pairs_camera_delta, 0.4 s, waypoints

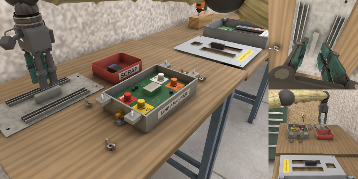R -257 -34 594, 1 85 52, -74 -35 58, 35. Camera 352, -1 -85 -52

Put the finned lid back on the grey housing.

position x=+0 y=+38 z=+23
